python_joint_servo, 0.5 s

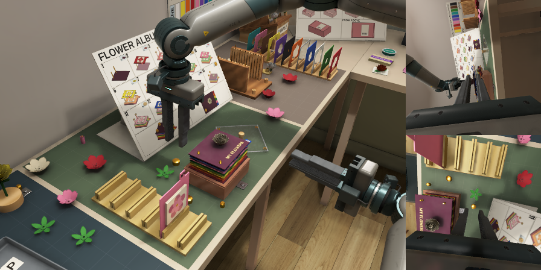R joints 96 11 -113 70 -77 71 -34, 707 -45 83, 0 0 -100, 100 1 0, 31. L joints 7 -1 -80 109 -79 -78 -22, 430 -147 79, 100 -9 0, 0 0 -100, 16. Torso joints 696. Base. Camera 258 531 631, 44 -68 -59, -83 -56 2
right.servo_j([1.675, 0.196, -1.971, 1.230, -1.344, 1.247, -0.600])
right.gripper.move(0.031)
left.servo_j([0.118, -0.020, -1.402, 1.909, -1.372, -1.368, -0.378])
left.gripper.move(0.016)
torso.move(0.696)
base.move(0.000, 0.000, 0.000)

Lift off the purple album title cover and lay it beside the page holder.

right.servo_j([1.824, 0.347, -1.979, 1.610, -1.338, 1.245, -0.403])
right.gripper.move(0.049)
